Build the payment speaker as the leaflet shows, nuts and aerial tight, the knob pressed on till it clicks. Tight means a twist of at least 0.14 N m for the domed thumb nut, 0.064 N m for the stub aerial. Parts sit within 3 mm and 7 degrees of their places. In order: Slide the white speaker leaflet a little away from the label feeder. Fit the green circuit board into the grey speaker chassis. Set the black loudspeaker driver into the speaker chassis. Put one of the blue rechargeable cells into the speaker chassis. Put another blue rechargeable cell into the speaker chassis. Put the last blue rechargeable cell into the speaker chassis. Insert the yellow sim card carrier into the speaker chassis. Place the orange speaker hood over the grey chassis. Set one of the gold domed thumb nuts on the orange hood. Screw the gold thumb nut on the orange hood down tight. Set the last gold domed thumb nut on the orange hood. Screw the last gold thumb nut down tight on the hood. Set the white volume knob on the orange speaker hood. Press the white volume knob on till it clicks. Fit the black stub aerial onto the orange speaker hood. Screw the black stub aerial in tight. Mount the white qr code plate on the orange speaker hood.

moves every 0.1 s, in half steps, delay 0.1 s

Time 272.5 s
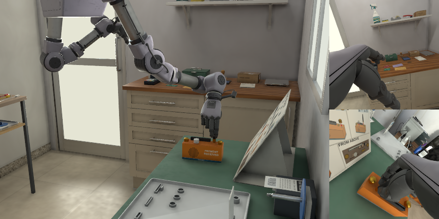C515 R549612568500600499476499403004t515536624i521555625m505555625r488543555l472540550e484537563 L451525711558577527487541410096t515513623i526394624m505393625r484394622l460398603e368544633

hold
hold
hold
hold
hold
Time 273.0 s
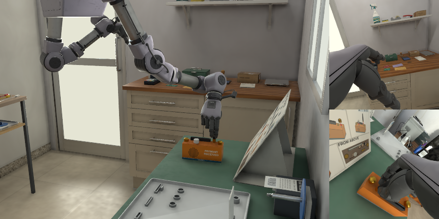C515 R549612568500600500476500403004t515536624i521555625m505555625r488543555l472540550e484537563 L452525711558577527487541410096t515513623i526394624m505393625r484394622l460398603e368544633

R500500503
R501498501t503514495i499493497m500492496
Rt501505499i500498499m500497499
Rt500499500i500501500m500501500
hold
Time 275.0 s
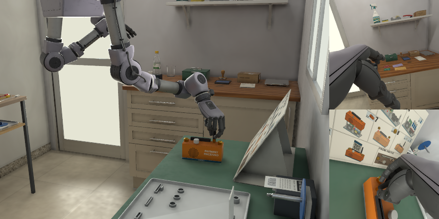C515 R549611569499600500574501433018t515530624i522563625m505563625r489540566l473538559e459546548 L451525711558577527487541410096t515513623i526394624m505393625r484394622l460398603e368544633

R499500499501388499500
R500500500501390499500
R499498499503388497500
R497498497503390497500
R500498497501392499500
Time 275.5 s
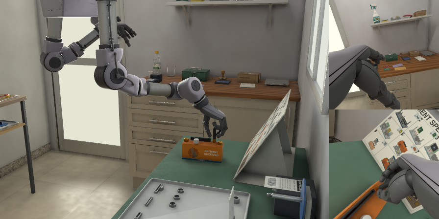C515 R548612568500600499595501530018t515530624i522563625m505563625r489540566l473538559e454545526 L451525711558577526487541410096t515513623i526394624m505393625r484394622l460398603e368544633

R501498499503392500500
R501498499503394500500
R501498499501392501500
R501496499501394501500
R503496500503398503500
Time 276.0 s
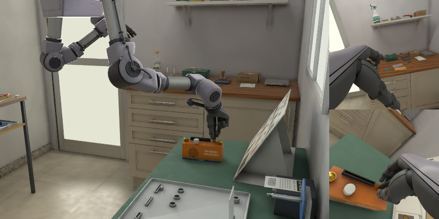C515 R548612568501600499527501596018t515530624i522563625m505563625r489540566l473538559e473539513 L451525711558577527487541410096t515513623i526394624m505393625r484394622l460398603e368544633

R501496499503406503500
R503496500503412503500
R501498499501416501500
R501498501501422501500
R500498500500448503500t500503500i500496500m500496500
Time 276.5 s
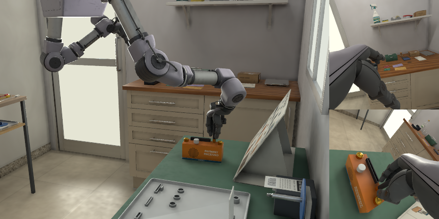C515 R548612567501600500449500586018t515530624i522563625m505563625r489540566l473538559e491536526 L451525711558577527487541410096t515513623i526394624m505393625r484394622l460398603e368544633

Rt500504500
Ri500496500m500495500
Rt500503500i500495500m500495500
R501498501t500503500m500495500
Rt500501501i500495500m500501500
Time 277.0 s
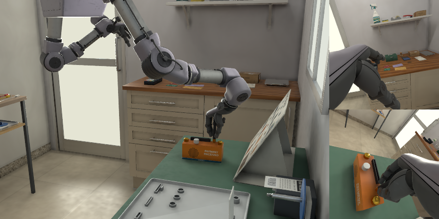C515 R548611567500600500441500581008t515534624i521557625m505557626r489540566l473538559e493535529 L451525711558577527487541410096t515513623i526394624m505393625r484394622l460398603e368544633

Rt500501500i500499500m500498499
Rt501509497i500496498m500495497r500500498l500500499
Rt502514495i500494497m500492497r500500497l500500497
Rr500500497
R500502500i499493498m500492497r500500497l500500497
R499504501500502500500t501512496r500500497l500500498
R499504501500524500500m500493497r500500497l500500498
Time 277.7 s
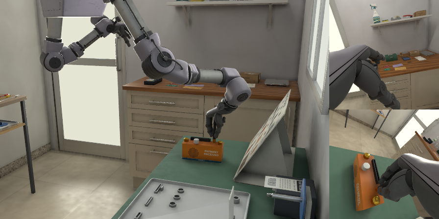C515 R548612567500600500442500581005t515536624i521556625m505556625r489540562l473538556e493535529 L451525711558577527487541410096t515513623i526394624m505393625r484394622l460398603e368544633

R497504500500554500500t501515495i499492497m500493497r500500497l500500498
R499506499500574500500t501517494m500492496r500501497l500501498
R499504501500584500500t502519493i499491496m500491496r500501497l500501498
R497504500500592500500l500501498
R497506500500598500500r500501498
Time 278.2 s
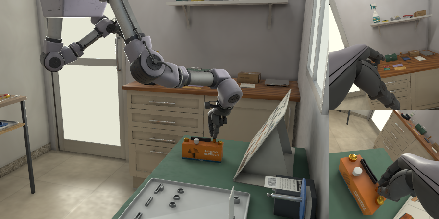C515 R548612568500600499496501600004t515536624i521555625m505555625r488541557l473538553e479538515 L451525711558577526487541410096t515513623i526394624m505393625r484394622l460398603e368544633

R499506501500602500500t502518493l500501499
R499504501500604497500
R499504501500604497500
R499504501500604500500
R499504501500604500500
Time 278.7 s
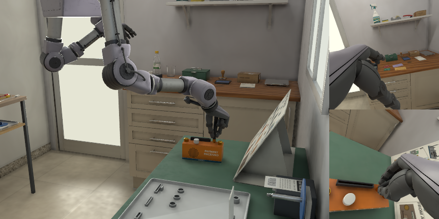C515 R548612568499600500579500561004t515536624i521555625m505556625r488542556l472539551e458544520 L451525711558577527487541410096t515513623i526394624m505393625r484394622l460398603e368544633

R499504501499604499500
R500504503497606500500
R500504503497608500500
R500504500499610499500
R500504500499612499500
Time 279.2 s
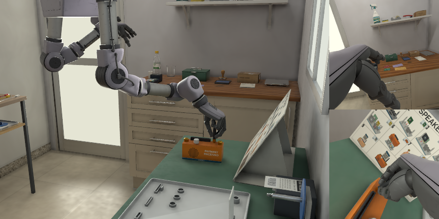C515 R548612568500600500595500468004t515537624i521555625m505556625r488542556l472539551e455546541 L451525711558577527487541410096t515513623i526394624m505393625r484394622l460398603e368544633

R500504500500608500500
R500504500499604501500
R500504500499600501500
R500504500499594501500
R500504500499588501500
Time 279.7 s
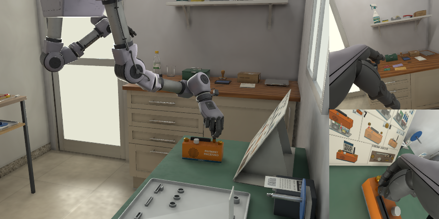C515 R549612568500600500528500404004t515537624i521555625m505556625r488542556l472539551e473542558 L451525711558577527487541410096t515513623i526394624m505393625r484394622l460398603e368544633

R500502500499582501500
R499502499500562500500
R497502500500532500500
hold
hold
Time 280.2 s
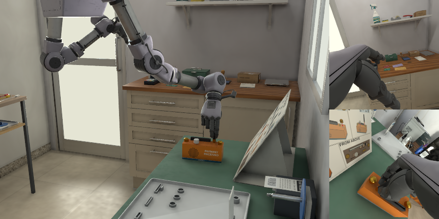C515 R549612568500600500476500403004t514537624i521555625m505556625r488542556l472539551e484537563 L452525711558577527487541410096t515513623i526394624m505393625r484394622l460398603e368544633

R500500500
Rt502515495i499493498m500492497r500501500
R500498500t501505499i500498500m500497499
Rt500499500i500500499m500501500r500499500
Ri500500499r500499500
Rt500500499i500501499
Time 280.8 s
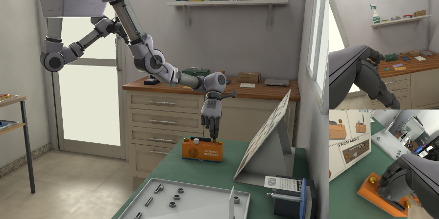C515 R549611568500600500476500403008t515535624i521557625m505557626r488542556l472539551e484537563 L451525711558577527487541410096t515513623i526394624m505393625r484394622l460398603e368544633

Rt500500499i500501500m500501500
Rt500497500i500503500m500503500
Rt500495500i501506500m500507499r500499503l500499502
Rr500499505l500499504
Rt500498501i500503501m500503500r500498506l500499505
R500500500500496500500r500499506l500499505
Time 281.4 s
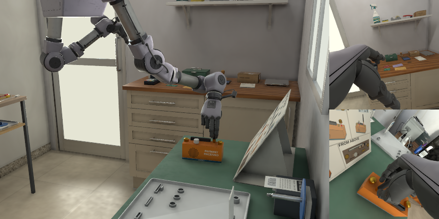C515 R549611568500600500476500403019t514530624i522563625m505564625r489540561l473538555e484537563 L451525711558577527487541410096t515513623i526394624m505393625r484394622l460398603e368544633

R500500500500470500500r500500505l500499504
R499502501500440500500
R497502503500424500500r500500502
R499500501500416500500
R500500500501408499500
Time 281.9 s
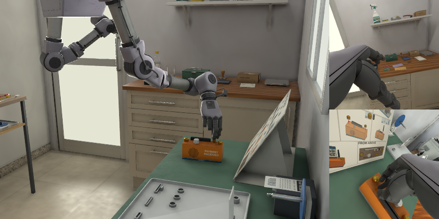C515 R549611568500600500529500404019t514530625i522563626m505564625r489540566l473537559e471543557 L451525711558577527487541410096t515513623i526394624m505393625r484394622l460398603e368544633

R499502501501402499500
R497500500501398499500
R499500501501396499500
R499500499501394499500
R499500499501388499500
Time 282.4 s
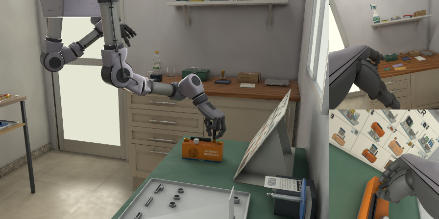C515 R548612568499600500595501470019t514530625i522563626m505564625r489540566l473537559e454546539 L451525711558577527487541410096t515513623i526394624m505393625r484394622l460398603e368544633

R499498499501392499500
R499498499501390499500
R500498497503392500500
R501498499503394500500
R501498499503394500500
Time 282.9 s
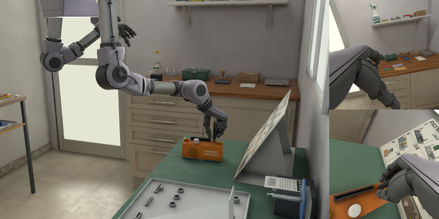C515 R548612568500600499576501564019t514530625i522563626m505564625r489540566l473537559e459543518 L451525711558577526487541410096t515513623i526394624m505393625r484394622l460398603e368544633

R501498499501392501500
R501498499503398503500
R503496500503398503500
R503496500503404503500
R503496500503412503500
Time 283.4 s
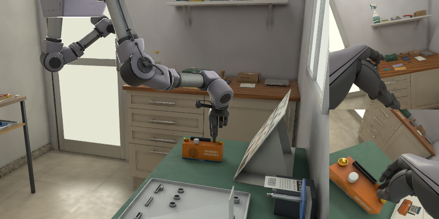C515 R548612567501600499491501600019t514530625i522563626m505564625r489540566l473537559e482538516 L451525711558577527487541410096t515513623i526394624m505393625r484394622l460398603e368544633

R501498499503418503500
R500498500500424503500t501502500i500498500m500499500
R501496501500450503500t501506500i499494500m500495500
R501496501500480503500i499494500
Rt500506500i499493500m500495500
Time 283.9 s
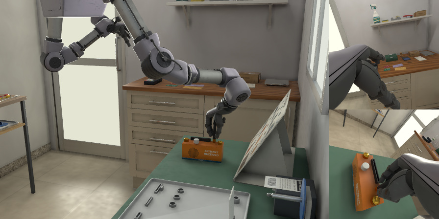C515 R548611567500600500441500581010t515534625i521558626m505560625r489540566l473537559e493535529 L452525711558577527487541410096t515513623i526394624m505393625r484394622l460398603e368544633

Rt500506500i499493500m500495500
Rt500500499i500498499m500495500
Rt501508497i500494497m500497498
Rt502517494i499491496m500494496r500500497l500501498
Rt502523492i499489496m500492496l500500497
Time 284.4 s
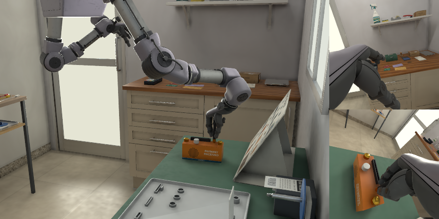C515 R548612567499600500441500581005t515536624i521555626m505557625r489540565l473538559e494535529 L451525711558577527487541410096t515513623i526394624m505393625r484394622l460398603e368544633

R500502500t502521492m500492496r500500497
R499506501500502500500i499489496r500500497l500500498
R499506501500524500500t502521491i499488495m500490495r500500497l500500498
R499504501500552500500t502522491i499487495r500500497l500500498
R496506498499570499500r500501497l500501498
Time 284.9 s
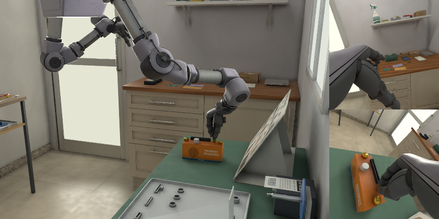C515 R548612567500600500458500591003t515538624i521555626m505557625r489540560l473538555e490536524 L451525711558577527487541410096t515513623i526394624m505393625r484394622l460398603e368544633

R497506500499580499500l500501498
R499506501500588500500i499488495r500501498l500501498
R499506501501592499500
R499506501501598499500r500501498l500501498
R500506500500602500500
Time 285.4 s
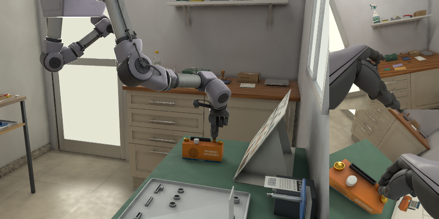C515 R548612568500600500536500593003t515537624i521554625m505557625r488541557l472539552e471540513 L451525711558577527487541410096t515513623i526394624m505393625r484394622l460398603e368544633

R500504500500604500500
R500504500499604499500
R500506500499602499500
R500506500499604499500
R500506500497604500500
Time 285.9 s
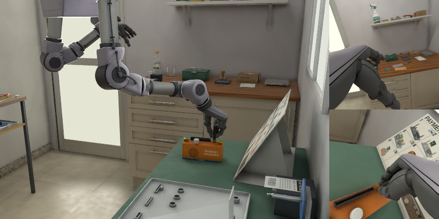C515 R548612568499600501597500523003t514537624i521554625m505557625r488542556l472540551e454545527 L451525711558577527487541410096t515513623i526394624m505393625r484394622l460398603e368544633

R500506500497604500500
R500504500497602500500
R500504497497598500500
R500504497499594499500
R499504499497590500500
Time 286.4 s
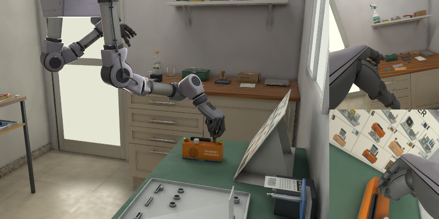C515 R549612568500600501578500437003t514537624i521554625m505557625r488542556l472540551e458546547 L451525711558577527487541410096t515513623i526394624m505393625r484394622l460398603e368544633

R499504499499582501500
R497504497499572501500t504522491m500489495r500501500l500501500
R497504497499552501500
hold
hold
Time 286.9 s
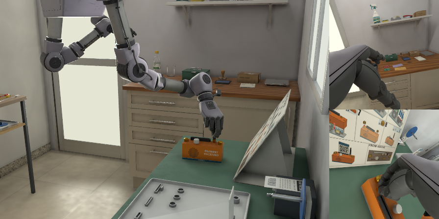C515 R549612568500600500534500406003t514537624i521554625m505557625r488543556l472540551e469543557 L452525711558577527487541410096t515513623i526394624m505393625r484394622l460398603e368544633

R496504498500540500500
R497504497500572500500
R496504498500552503500
R496504498500518503500
hold
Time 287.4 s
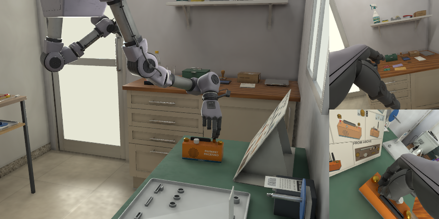C515 R549612568500600500500500400003t515537624i521554625m505557625r488543556l472540551e478540561 L452525711558577527487541410096t515513623i526394624m505393625r484394622l460398603e368544633

hold
R497502500500500500500
R497500500t503517494i499491497m500492496
R497498500t501506498i500497499m500497499
Rt500499500i500500499m500501500
Ri500500499
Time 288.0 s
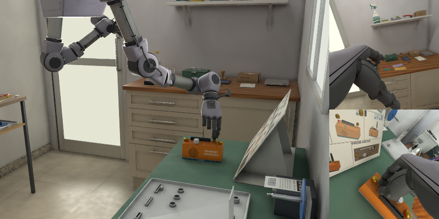C515 R549612568500600500500500400006t515536624i521555626m505558625r488543556l472540551e478540561 L452525711558577527487541410096t515513623i526394624m505393625r484394622l460398603e368544633

Ri500501500m500501500
Rt500499500
Rt500497500i500502500m500503500
Rt500494499i501507499m500506499r500499503l500499502
Rt500495500i501508499m500505500r500498506l501498505
Rt500498500m500502500r500497507l501497506
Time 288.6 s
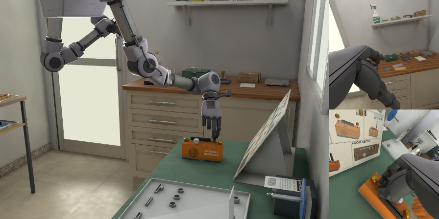C515 R549612568500600500500500400016t515531624i522561625m505563625r488542558l472540552e478540561 L451525711558577527487541410096t515513623i526394624m505393625r484394622l460398603e368544633

R503500500500496500500i500501500r500499505l500498505
R501500501500470500500r500500504l500500504
R499500501500442500500l500500502
R494502500500422500500r500500502
R499502501500410500500l500500501
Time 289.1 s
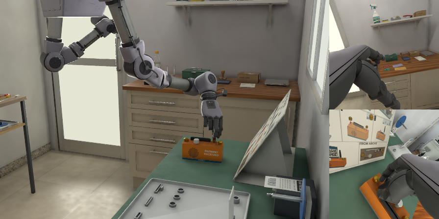C515 R549612568500600500529500404019t515530624i522564625m505564625r489540565l473538559e469543556 L451525711558577527487541410096t515513623i526394624m505393625r484394622l460398603e368544633

R499500501501408499500
R497500500501410499500
R499500499501414499500
R500500500501428499500t500501500m500499500
R500498500500458497500t500505500i500497500m500496500
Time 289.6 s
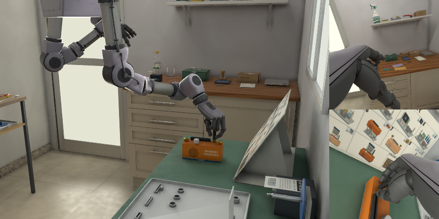C515 R548612568499600500590500456018t515530624i522564625m505564625r489540566l473538560e455546541 L451525711558577526487541410096t515513623i526394624m505393625r484394622l460398603e368544633

R500500500501484499500m500496500
R500500500t500504500i500497500m500495500
Rt500504500i500497500m500495500
Rt500501500i500497500m500495500
Rt500499500i500496501m500500499
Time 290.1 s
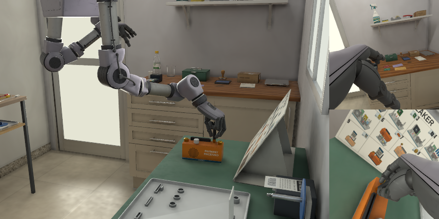C515 R548612568500600500595500467009t515535625i522559625m505558626r489540566l473538560e454546539 L451525711558577527487541410096t515513623i526394624m505393625r484394622l460398603e368544633

Rm500501500
Ri500495500
Rt500505499i500497499m500498499
Rt501512497i500494498m500494498r500500498l500500498
Ri500494497r500500497
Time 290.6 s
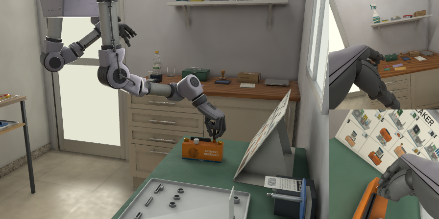C515 R548612568500600500594500467007t515535624i521556626m505558625r489540566l473538560e454546539 L451525711558577527487541410096t515513623i526394624m505393625r484394622l460398603e368544633

Rt501512496i499493497m500494498l500500497
R500504500t501514495i499492497m500493497r500500497
R499506499500506500500t502515495i499491497r500500497l500500498
R499506499500536500500t502516494m500493496l500500498
R499506499499570501500t502518493i499491496m500492496r500500497l500500498
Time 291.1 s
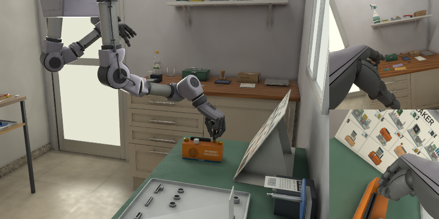C515 R548612568500600501593500463004t515537624i521555625m505557625r489540561l473538556e455546542 L451525711558577527487541410096t515513623i526394624m505393625r484394622l460398603e368544633

R500504500499586501500t502520492i499490496m500491496l500500498
R499504499499582501500t503521491i499489495r500501497l500501498
R499504499499552501500l500501498
R499504499499520501500m500490495r500501498l500501498
R497504500500504500500
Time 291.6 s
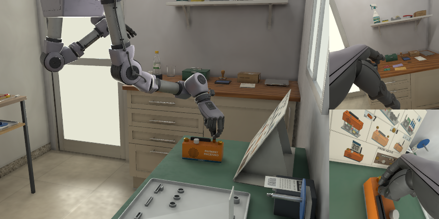C515 R549612568500600500555500417004t515537624i521554625m505557625r488541557l473539553e464545553 L452525711558577527487541410096t515513623i526394624m505393625r484394622l460398603e368544633

hold
Rt503520492i499490496r500501499l500501499
R497502500500506500500
R499504499500540500500
R499504499500568500500
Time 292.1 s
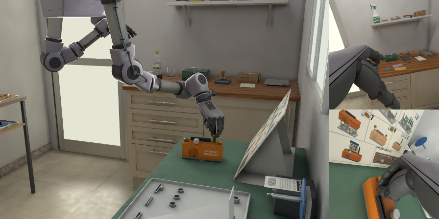C515 R549612568501600500550500413004t515537624i521555625m505557625r488543556l472540551e467544555 L451525711558577527487541410096t515513623i526394624m505393625r484394622l460398603e368544633

R499502499499550501500
hold
R496502498501504501500
Rt504518493i499491497m500491496
Rt504520492i499490496m500489495
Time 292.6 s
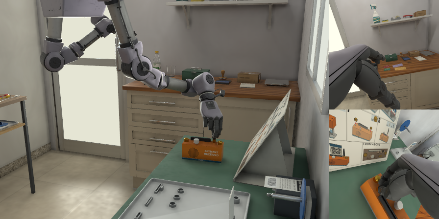C515 R549612568500600500523500403004t514537624i521555625m505557625r488543556l472540551e472542558 L452525711558577527487541410096t515513623i526394624m505393625r484394622l460398603e368544633

R497504500499506501500t504522491i499489496
R499504499499540501500i499489495m500488494
R497504497500568500500t505523490
R496502498500550500500
Rt506521492i499492497m500489495
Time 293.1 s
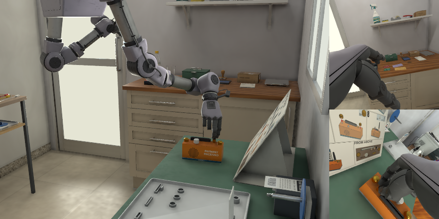C515 R549612568501600500492500400003t513538623i521553624m505558625r488543556l472540551e481539562 L452525711558577527487541410096t515513623i526394624m505393625r484394622l460398603e368544633

R496502498500504503500t506518493i499493497m500490495
Rt507521492i499492497m500488495
Rt507524490i499490496m500487494
R496502501500500500500
Rt507525489i499489496m500486493
